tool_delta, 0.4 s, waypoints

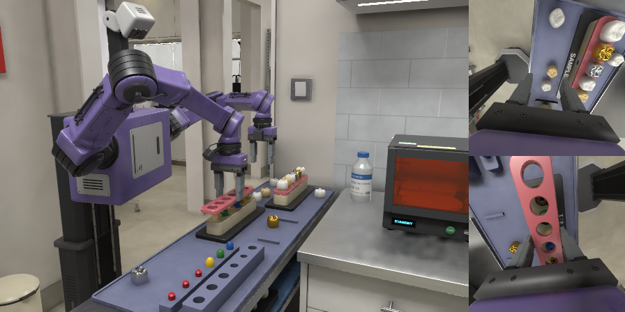R -17 341 1064, 0 100 -1, -89 0 45, 54. L 98 307 1369, 0 100 0, 89 0 -45, 55. Base. Camera 445, 0 21 98, 100 1 0

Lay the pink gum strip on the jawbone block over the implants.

R471503516500499500494 L500500499 B500500500
